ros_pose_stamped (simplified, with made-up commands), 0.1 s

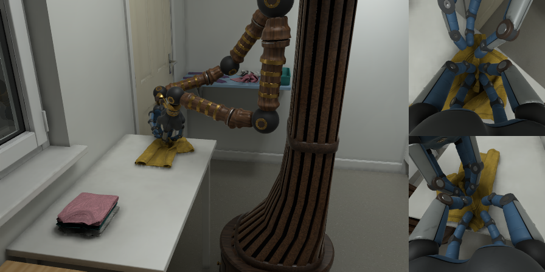R 614 -41 836, -25 82 -52, 69 -23 -69, 34, tips 0 -29 179, 29 0 178, 1 25 178, -29 0 179. L 565 11 838, 27 -39 -88, -14 -92 36, 18, tips 0 19 178, 17 0 177, 0 -18 177, -17 1 177. Base. Camera 82 1592 1521, 17 -91 -38, -98 -18 -1
right_pose: {position: {x: 0.6135, y: -0.0408, z: 0.8358}, orientation: {x: -0.779, y: -0.389, z: -0.083, w: 0.484}}
right_gripper: {position: 0.0344}
right_thumb: {thumb_x: 0.0000, thumb_y: -0.0287, thumb_z: 0.1789}
right_index: {index_x: 0.0286, index_y: -0.0001, index_z: 0.1784}
right_middle: {middle_x: 0.0006, middle_y: 0.0253, middle_z: 0.1779}
right_ring: {ring_x: -0.0287, ring_y: 0.0002, ring_z: 0.1791}
left_pose: {position: {x: 0.5651, y: 0.0109, z: 0.8381}, orientation: {x: 0.969, y: -0.042, z: 0.149, w: 0.193}}
left_gripper: {position: 0.0177}
left_thumb: {thumb_x: 0.0000, thumb_y: 0.0191, thumb_z: 0.1776}
left_index: {index_x: 0.0171, index_y: 0.0000, index_z: 0.1770}
left_middle: {middle_x: 0.0004, middle_y: -0.0182, middle_z: 0.1773}
left_ring: {ring_x: -0.0175, ring_y: 0.0005, ring_z: 0.1768}
base: {forward: 0.0000, left: 0.0000, turn_left: 0.000}

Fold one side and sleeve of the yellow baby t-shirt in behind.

right_pose: {position: {x: 0.6133, y: -0.0404, z: 0.8321}, orientation: {x: -0.778, y: -0.388, z: -0.080, w: 0.487}}
right_gripper: {position: 0.0500}
right_thumb: {thumb_x: 0.0000, thumb_y: -0.0294, thumb_z: 0.1787}
right_index: {index_x: 0.0282, index_y: -0.0001, index_z: 0.1786}
right_middle: {middle_x: -0.0028, middle_y: 0.0418, middle_z: 0.1829}
right_ring: {ring_x: -0.0291, ring_y: 0.0003, ring_z: 0.1788}
left_pose: {position: {x: 0.5670, y: 0.0091, z: 0.8402}, orientation: {x: 0.967, y: -0.028, z: 0.104, w: 0.231}}
left_gripper: {position: 0.0333}
left_thumb: {thumb_x: 0.0000, thumb_y: 0.0267, thumb_z: 0.1791}
left_index: {index_x: 0.0268, index_y: 0.0000, index_z: 0.1790}
left_middle: {middle_x: -0.0001, middle_y: -0.0269, middle_z: 0.1794}
left_ring: {ring_x: -0.0270, ring_y: -0.0002, ring_z: 0.1791}
base: {forward: 0.0000, left: -0.0002, turn_left: 0.000}
